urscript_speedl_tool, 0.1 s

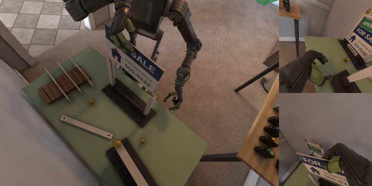R 13 416 386, 52 69 -50, -62 -8 -78, 0, tips 12 38 124, 23 53 125, 4 52 125, -13 50 122, -28 51 109. L 267 845 334, -69 57 -44, -61 -14 78, 47, tips 15 -16 124, 24 -78 126, 6 -78 125, -10 -40 66, -21 -39 59. Base. Camera 961, 9 90 43, 100 -10 0

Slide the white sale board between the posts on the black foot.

speedl(in_tool([0.004, -0.006, 0.005, 0.09, 0.07, 0.10]), a=5) # right
rq_move(254) # right
set_thumb([0.000, 0.000, 0.000]) # right
set_index([0.000, 0.000, 0.000]) # right
set_middle([0.000, 0.000, 0.000]) # right
set_ring([0.000, 0.000, 0.000]) # right
set_little([0.000, 0.000, 0.000]) # right
speedl(in_tool([0.000, 0.000, 0.000, 0.00, 0.00, 0.00]), a=5) # left
rq_move(131) # left
set_thumb([0.000, 0.000, 0.000]) # left
set_index([0.000, 0.000, 0.000]) # left
set_middle([0.000, 0.000, 0.000]) # left
set_ring([0.000, 0.000, 0.000]) # left
set_little([0.000, 0.000, 0.000]) # left
set_base([0.000, 0.000, 0.00])
